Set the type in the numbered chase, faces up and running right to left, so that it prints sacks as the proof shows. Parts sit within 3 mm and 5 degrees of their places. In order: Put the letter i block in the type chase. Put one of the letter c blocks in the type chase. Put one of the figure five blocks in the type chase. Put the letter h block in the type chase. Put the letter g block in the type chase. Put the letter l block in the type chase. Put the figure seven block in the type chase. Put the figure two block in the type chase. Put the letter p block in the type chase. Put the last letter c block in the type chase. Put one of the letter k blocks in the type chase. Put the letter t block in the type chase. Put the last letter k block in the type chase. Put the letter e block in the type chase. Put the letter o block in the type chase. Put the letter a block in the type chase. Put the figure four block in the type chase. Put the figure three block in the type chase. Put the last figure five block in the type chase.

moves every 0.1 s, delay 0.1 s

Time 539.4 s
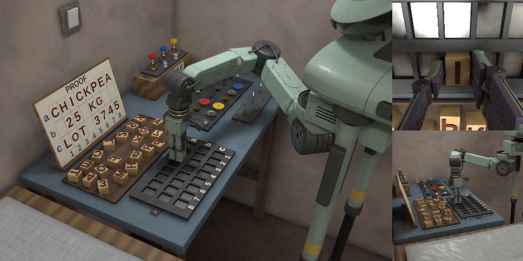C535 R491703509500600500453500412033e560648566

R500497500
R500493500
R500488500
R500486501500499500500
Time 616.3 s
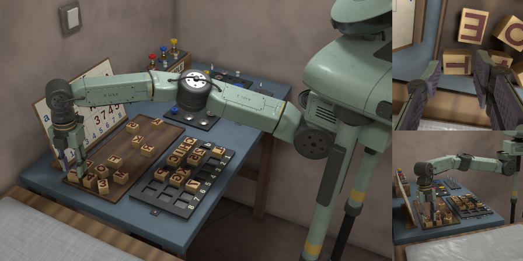C535 R413700484500600500597500475041e501645504

R500507501500500500489
R500503500
R500501500
hold
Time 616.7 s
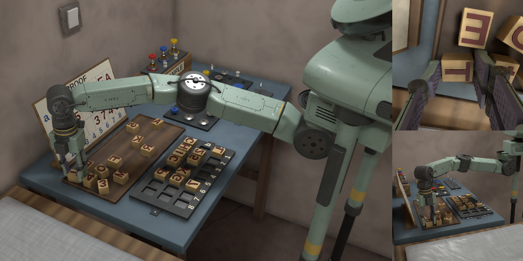C535 R413703484500600500597500475037e501646505

hold
R500500500500500500493
R500499500
R500495500
R500490500
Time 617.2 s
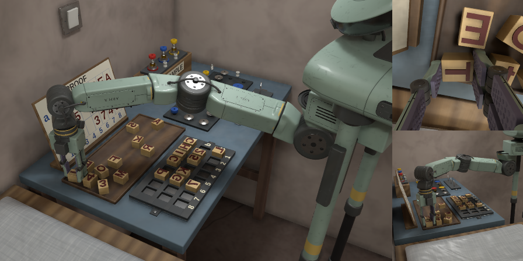C535 R413703484500600500597500475035e501646505

R500485500
R501482500
R507480501500495500500
R514481502500488500500
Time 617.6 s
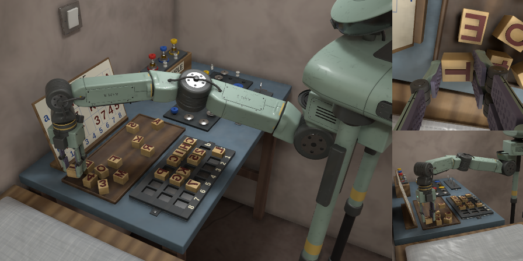C535 R413698484500600500597500475035e501644504

R525486504500479500500
R535491505500471499500
R544495506500464499500
R550497507500459499500
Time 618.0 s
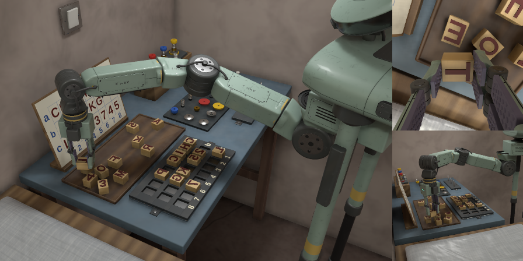C535 R423691485499600500600501503035e508637516

R553499507499456499500
R552499507499456499500
R553500508500456499500
R552500508500457499500
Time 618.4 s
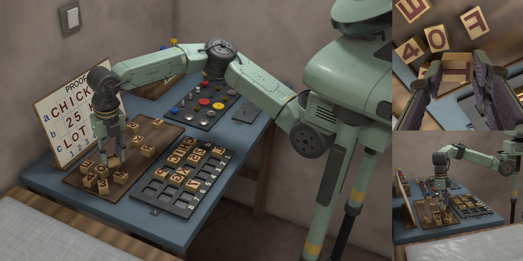C535 R444691488499600500580501560035e521632536

R552500507500457498500
R552501507500456498500e530509530
R552500507500456499500e531512529
R553500507500456499500
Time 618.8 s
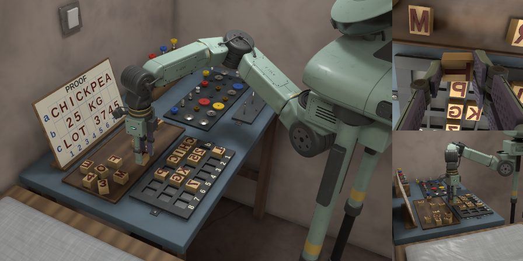C535 R467691490499600501529500596035e535633549

R552500507500456498500
R552500507500456498500
R552501507499456499500
R551502507499457499500
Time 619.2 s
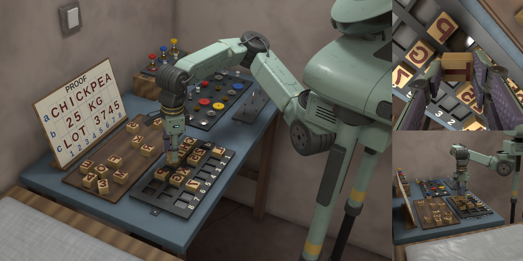C535 R489691493499600501465499594035e550638560

R547503507500461499500
R541505506500466499500e528514512
R530509504500474499500e525504508
R519512502500483499500e517502505
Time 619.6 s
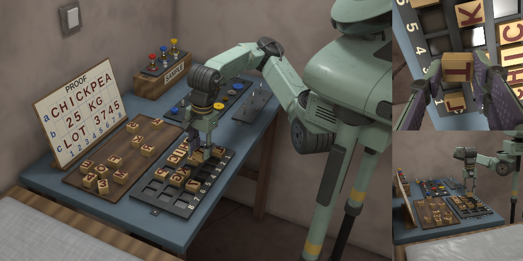C535 R509692496499600500420499560035e563645567

R509515501500491499500
R503515500
R501512500
R500508500
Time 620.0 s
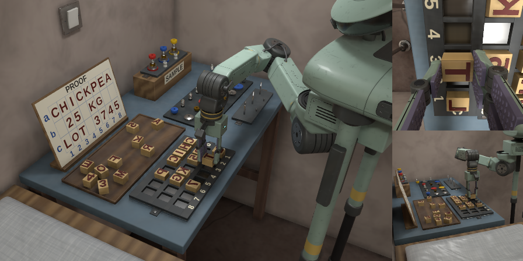C535 R514698496500600500412500547035e568647568

hold
hold
R500500500
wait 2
R500501501
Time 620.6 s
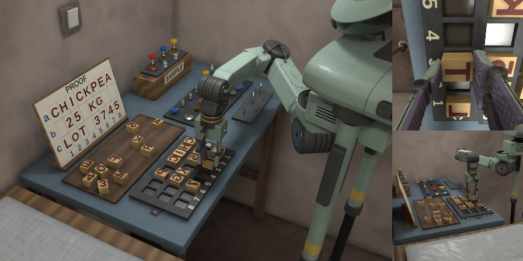C535 R514700496500600500412500547035e568648568

R500502502
R500504501
R500506500
R500506500
